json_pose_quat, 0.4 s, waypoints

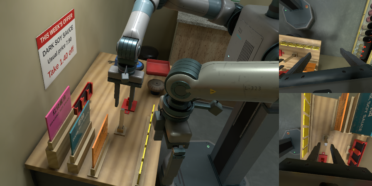R 622 116 163, 0 0 -100, 96 -29 0, 44. L 544 460 284, 0 0 -100, 0 100 0, 128. Camera 708 827 804, -16 -77 -62, -99 11 11
{"right": {"position": [0.622, 0.116, 0.163], "rotation": [0.001, -0.804, -0.594, 0.001], "gripper": 0.044}, "left": {"position": [0.544, 0.460, 0.284], "rotation": [0.001, 0.000, -1.000, 0.001], "gripper": 0.128}}

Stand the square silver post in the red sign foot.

{"right": {"position": [0.624, 0.118, 0.109], "rotation": [-0.004, -0.802, -0.598, 0.001]}, "left": {"rotation": [0.000, 0.000, -1.000, 0.001]}}
